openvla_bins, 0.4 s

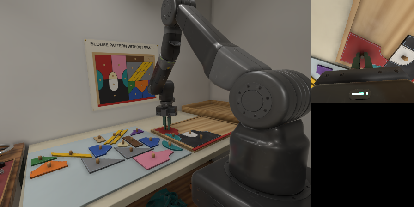R 67 134 894, 4 98 18, 91 4 -42, 12. Base. Camera 1128, -4 -98 -18

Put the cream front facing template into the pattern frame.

128 123 127 128 128 128 65 128 128 128
